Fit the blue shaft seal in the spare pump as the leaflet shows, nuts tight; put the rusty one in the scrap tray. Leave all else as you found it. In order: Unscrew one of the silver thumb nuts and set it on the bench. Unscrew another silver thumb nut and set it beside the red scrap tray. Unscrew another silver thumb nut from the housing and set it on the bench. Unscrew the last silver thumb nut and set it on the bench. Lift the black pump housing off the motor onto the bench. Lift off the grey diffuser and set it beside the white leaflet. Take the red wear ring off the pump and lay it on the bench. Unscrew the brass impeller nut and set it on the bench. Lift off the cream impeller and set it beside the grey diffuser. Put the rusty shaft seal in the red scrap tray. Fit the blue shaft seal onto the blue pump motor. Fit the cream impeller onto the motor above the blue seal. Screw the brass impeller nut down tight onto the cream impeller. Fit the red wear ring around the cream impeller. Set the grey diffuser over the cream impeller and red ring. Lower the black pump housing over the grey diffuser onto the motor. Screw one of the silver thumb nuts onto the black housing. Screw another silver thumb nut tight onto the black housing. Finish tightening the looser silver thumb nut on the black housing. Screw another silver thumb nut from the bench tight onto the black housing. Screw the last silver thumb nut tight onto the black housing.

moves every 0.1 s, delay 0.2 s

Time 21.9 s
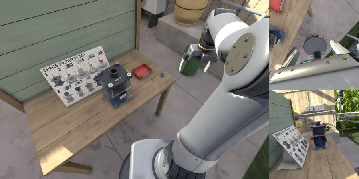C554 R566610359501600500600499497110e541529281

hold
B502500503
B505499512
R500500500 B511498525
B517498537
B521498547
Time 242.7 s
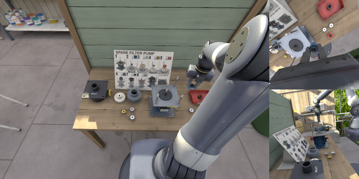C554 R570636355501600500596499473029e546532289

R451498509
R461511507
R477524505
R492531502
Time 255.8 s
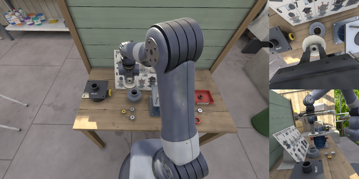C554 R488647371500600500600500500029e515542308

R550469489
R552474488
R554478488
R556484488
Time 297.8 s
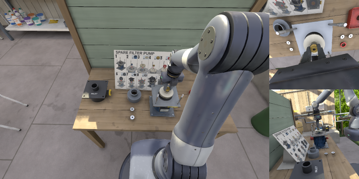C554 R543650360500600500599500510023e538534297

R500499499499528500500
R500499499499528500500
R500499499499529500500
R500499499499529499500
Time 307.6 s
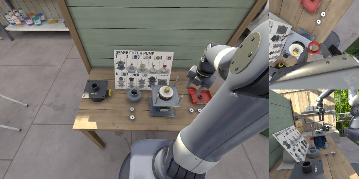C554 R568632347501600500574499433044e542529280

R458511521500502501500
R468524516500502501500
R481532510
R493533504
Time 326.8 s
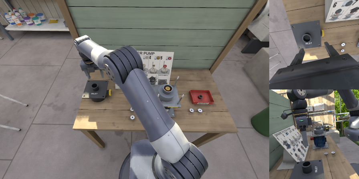C554 R431651380500600500599500516073e487566318

R493529502
R499514500
R501503499501500501500
hold
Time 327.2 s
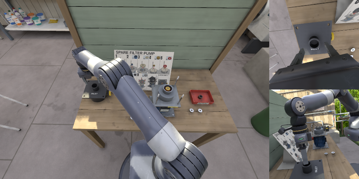C554 R423665381500600499598500519073e479581322

hold
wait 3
R501513499
R501526499
R501529499
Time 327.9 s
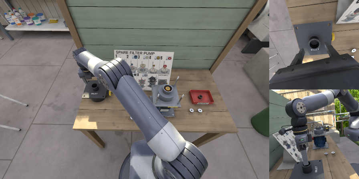C554 R423666381500600500598500519073e479580322

R501522499500500500500
R502516499
R501509500
hold
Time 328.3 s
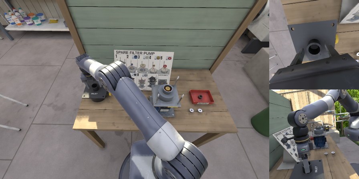C554 R423677381500600500598500519073e478586324

hold
hold
hold
R501499499500500500492
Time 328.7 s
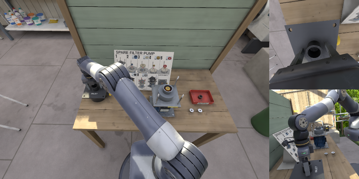C554 R423679381500600500598500519073e477587324

R501499499500500500460
R501499499500500500460
R501499499500500500460
R501499499500500500460
R501499499500500500490
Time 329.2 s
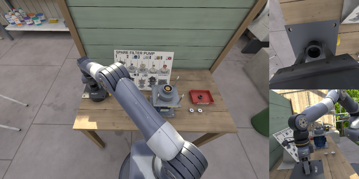C554 R423680381500600500598500519049e477587324

R501499499500500500490
R501498499500500500490
R501490499
R502478499
R508463498
R516452496
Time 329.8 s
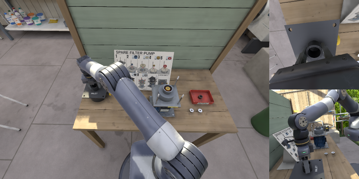C554 R424677381500600500598500519049e478587324

R525448494
R531450493
R536453492
R539457492
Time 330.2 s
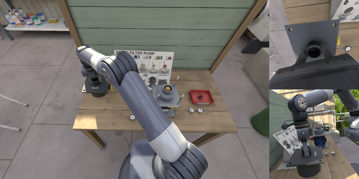C554 R432658379500600500598500519049e484572320

R542457491
R543460490
R544462490
R544463491
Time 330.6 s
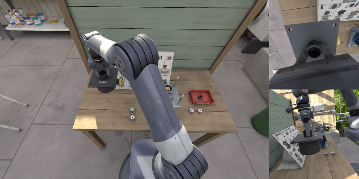C554 R449639376500600500598500519049e496554313

R546463491
R547464490
R548465490
R549467489
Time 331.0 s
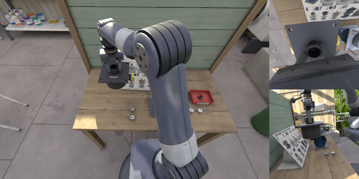C554 R468624373500600500598500519049e509542304

R549469490
R549470490500500500500
R551471490
R552472489
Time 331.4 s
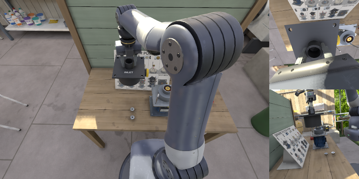C554 R489611369500600500598500519049e521534294

R553474489
R553476490
R554480490
R555485489
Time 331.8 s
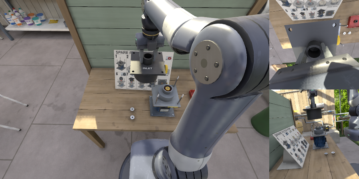C554 R512599365500600500598501519049e530530284

R554493489
R548504491
R535519494
R520533496
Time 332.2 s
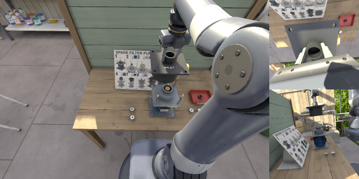C554 R535595361500600500598500519049e535528277

R509546498
R503552499
R501547500
R500537499
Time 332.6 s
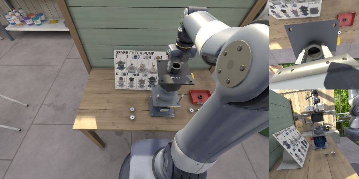C554 R543612359500600500598500519049e537528278

R500523499
R500512499
R500504500
hold
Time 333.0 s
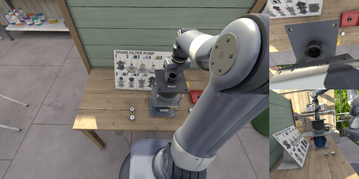C554 R543627359500600500598500519049e537530284

hold
R501498499
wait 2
R500498500501499500500
R500500500
R501502499500500500500
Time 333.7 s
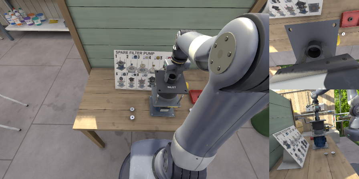C554 R543628359500600500598500519049e537530285

R501503499
R500502499
R500501499
R501501499
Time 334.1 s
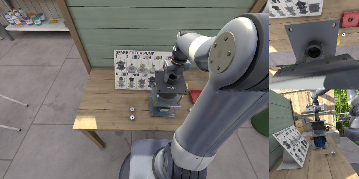C554 R543630360500600500598500520049e537530285

R501501500
R500501500
R500502499
R500503499
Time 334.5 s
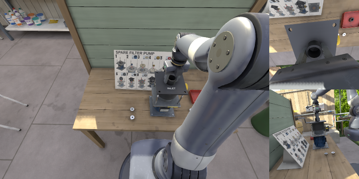C554 R543631360500600500598500520049e537530286

R501503499
R501503499
R500502499
R500501500
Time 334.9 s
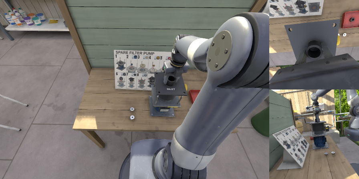C554 R543633359500600500598500520049e537530287

R500501499
R501501499
R501501499
R500501499
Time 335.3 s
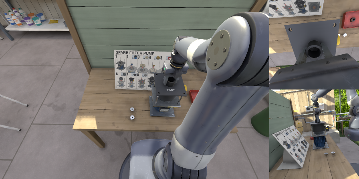C554 R543635360500600500598500520049e537531288

R500502499
R500503500
R501504500
R501504499
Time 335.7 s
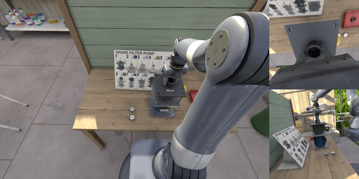C554 R543636359500600500598500519049e538531288

R501503499
R500503499
R500503499
R500503499
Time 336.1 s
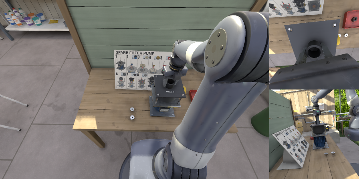C554 R543639360500600500598500520049e538531290

R500503499
R501502499
R501501500
R500500500
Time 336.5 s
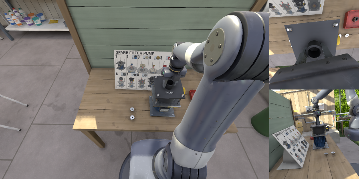C554 R543641359500600500598500520049e538532291

R500500499
hold
R500498499
hold
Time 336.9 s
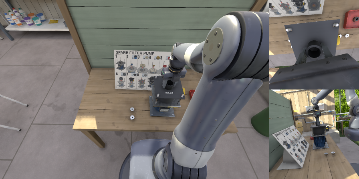C554 R543642360500600500598500520049e538532292

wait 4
R501498500500500500523
R501500499
R501500499
hold
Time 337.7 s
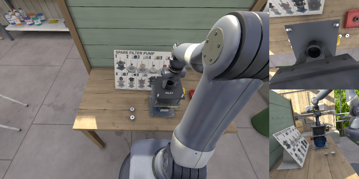C554 R543642360500600500598500520051e538532292

hold
R500494499
R500484499500500500472
R499472499
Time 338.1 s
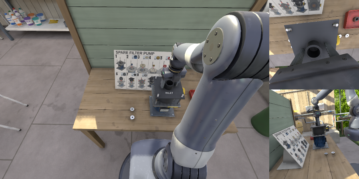C554 R543642360500600500598500520072e538532292

R498461499
R491460495500499500500
R481468490500497500500
R468483485500497500500
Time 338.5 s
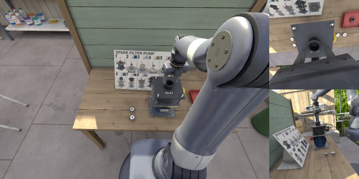C554 R543630359500600500598500519053e537530285

R458499481500497500500
R454513479500496500500
R455522479499495500500
R458529481499495501500
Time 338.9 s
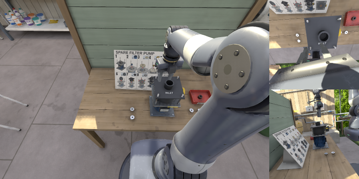C554 R530622353500600501597499524044e534528276

R461535482500495501500
R464540483500495501500
R468542485500495501500
R472545487500495501500
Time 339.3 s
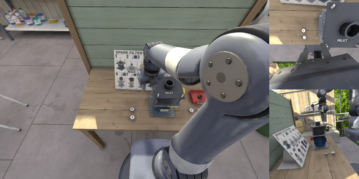C554 R510634345501600500595499531044e531528277

R475547488500495500500
R478550490500495500500
R482552492500495501500
R488552494500496501500
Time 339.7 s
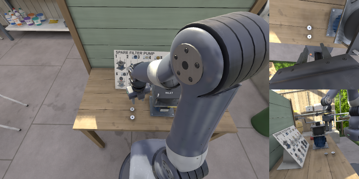C554 R497654338501600500592499538044e522532288

R492551495500496500500
R495545497501497500500
R498534499501498501500
R500521499
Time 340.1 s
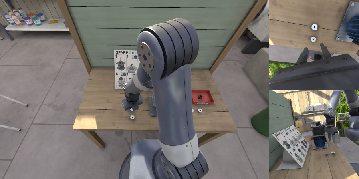C554 R491678335501600499589499545044e509542305

R501507499
hold
hold
hold
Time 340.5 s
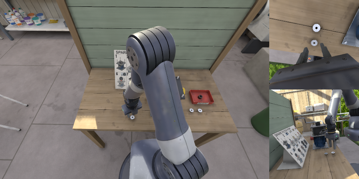C554 R490688335500600500589500546044e504549312

hold
R501500500
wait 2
R501501499
R501512499
R501524500
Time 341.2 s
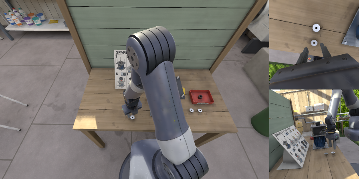C554 R490688335500600500589500546044e505549312

R501526501
R501523500500500500500
R501515499
R501509499
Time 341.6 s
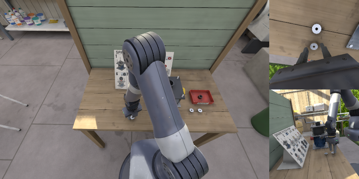C554 R490698335500600500589500546044e501555318

hold
hold
hold
R500500500500500500492
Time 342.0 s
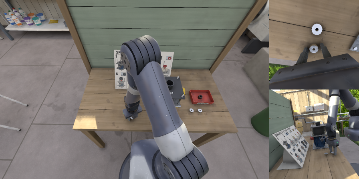C554 R491702335500600500589500546044e499560322

R500500500500500500460
R501499500500500500460
R501499500500500500467
hold
hold
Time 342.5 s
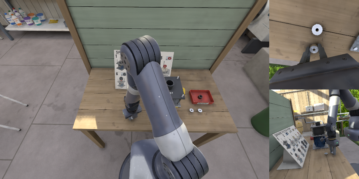C554 R490702335500600500589500546026e499560322

hold
R500497499
R501489499500498501500
R501478499500494501500
R502462500500483500500
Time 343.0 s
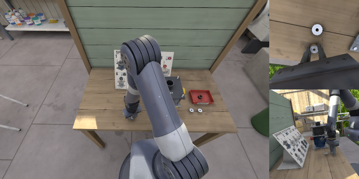C554 R490701335500600500588500547025e499559321

R503449500500471500500
R505445500500463500500
R507445500500458500500
R509449501500457500500
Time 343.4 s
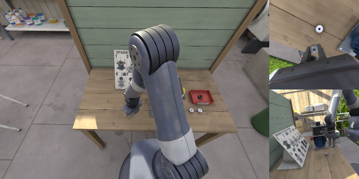C554 R491683336500600500569500572025e506547311

R511452502500457500500
R513454503500456500500
R515456503499456500500
R518457503499456500500
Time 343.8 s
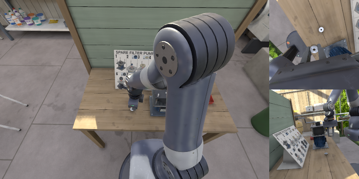C554 R495660336500600501510499599025e518534294

R520458504500457501500
R523460505500457501500
R528460506500456500500
R536462508501456500500
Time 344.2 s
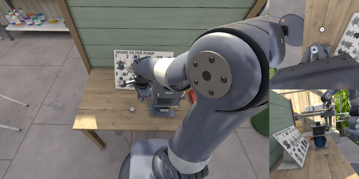C554 R503641338499600500447500585025e528529280

R541468509501458500500
R540483508500466500500
R533499507500475500500
R520516504500485499500
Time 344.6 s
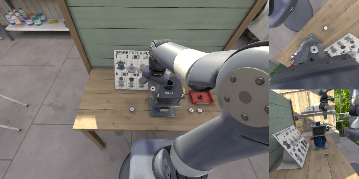C554 R519626342499600500407499537025e533527269

R508527501500493499500
R502524500500497500500
R500515500
hold
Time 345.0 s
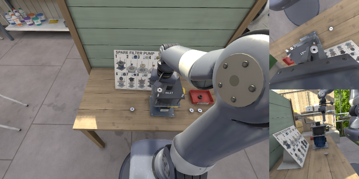C554 R527634343500600499402500518025e534527273

R500502500
R501500499
hold
hold
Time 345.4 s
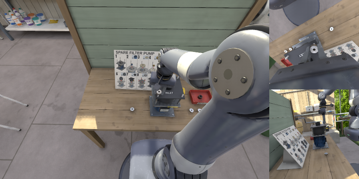C554 R526637344500600500402500518025e534528276

R500501499
R500503499
R500504499
R500504499
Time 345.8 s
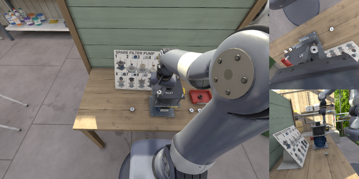C554 R526637343500600500402500518025e534528276

R500503499
R501502500
hold
hold
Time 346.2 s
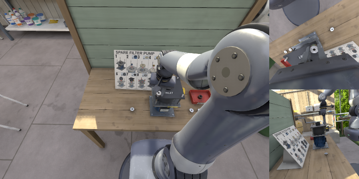C554 R526639343500600500402500518025e534528277

R500499499
hold
R500500499501501500500
R500500500500509500500
R500501500500519500500
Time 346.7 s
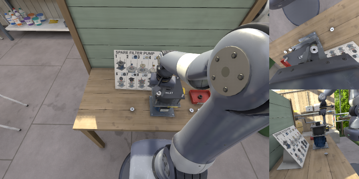C554 R526639343500600500402500518025e534528277

R500501500500530500500
R500501500500540499500
R500501500500545499500
R500501500500545500500
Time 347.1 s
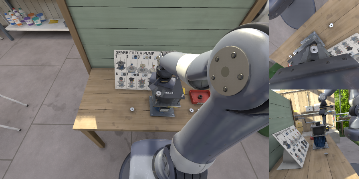C554 R526639343500600500410500544025e534528277

R500501500500545501500
R500501500500545500500
R500501500500545500500
R500501500500545500500
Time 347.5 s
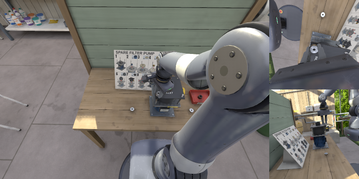C554 R526640343500600500458500591025e533528277

R501501500499546500500
R501501500499545500500
R500500501500545500500
R500500500500545500500
